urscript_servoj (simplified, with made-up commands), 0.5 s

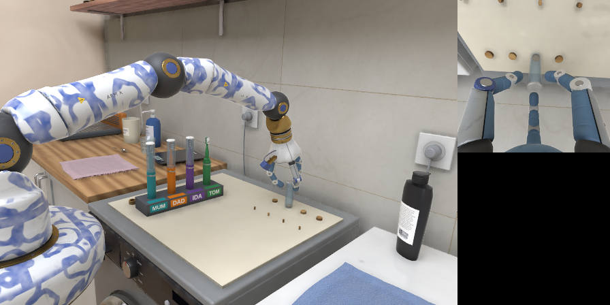R joints -5 66 -24 47 27 50 -78, 780 -52 90, 35 -3 -94, 43 89 14, 42, tips 0 -29 146, 25 15 147, -25 15 146. Torso joints 588. Base. Camera -27 -634 441, 66 70 -26, 73 -68 3
servoj([-0.0885, 1.1548, -0.4181, 0.8235, 0.4786, 0.8722, -1.3684])
rq_move(179)
set_thumb([0.000, -0.029, 0.146])
set_index([0.025, 0.015, 0.147])
set_middle([-0.025, 0.015, 0.146])
set_torso([0.588])
set_base([0.000, 0.000, 0.0000])

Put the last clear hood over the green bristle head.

servoj([-0.0878, 1.1646, -0.4136, 0.8283, 0.4795, 0.8568, -1.3706])
rq_move(189)
set_thumb([0.000, -0.026, 0.146])
set_index([0.022, 0.012, 0.147])
set_middle([-0.022, 0.012, 0.146])
set_base([0.000, 0.000, 0.0002])
